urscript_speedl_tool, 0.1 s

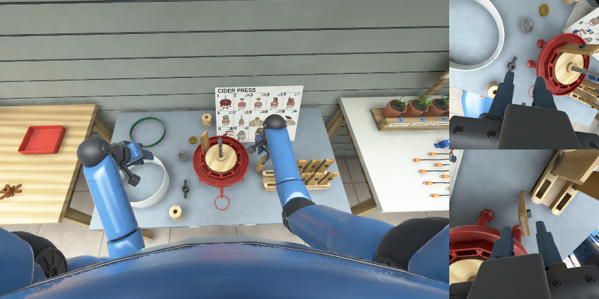R 173 844 436, 0 100 0, 68 0 -73, 34. L -275 681 338, 20 90 38, 89 -33 31, 30. Base. Camera 1029, 0 88 48, 100 0 0

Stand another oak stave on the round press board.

speedl(in_tool([0.000, 0.001, 0.047, 0.03, -0.03, 0.05]), a=5) # right
rq_move(163) # right
speedl(in_tool([0.000, 0.000, 0.000, 0.00, 0.00, 0.00]), a=5) # left
rq_move(175) # left
set_base([0.000, 0.000, 0.00])
